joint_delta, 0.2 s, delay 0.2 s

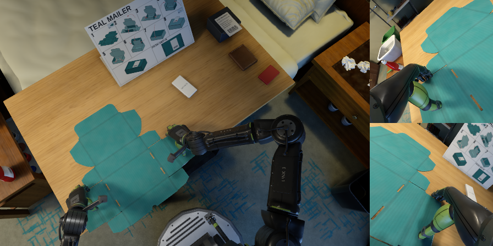R joints 98 49 -123 109 51 -45 82, 496 -193 21, -9 12 -99, 100 2 -8, 96, tips 15 -11 123, 21 104 125, 4 103 125, -13 105 122, -28 103 103. L joints 47 45 -53 105 43 -79 49, 504 210 21, -14 -4 -99, -99 0 14, 69, tips 15 -5 125, 21 -89 126, 4 -89 125, -12 -90 122, -28 -92 108. Torso joints 358. Base. Camera 264 -67 1125, 25 -18 -95, -58 -81 1

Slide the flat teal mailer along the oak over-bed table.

R499512492507517499488499t500500500i500500500m497493502r500500500l500500500 L496497496510501489509499t500500500i500501500m499500501r500500500l500500500 B500500500
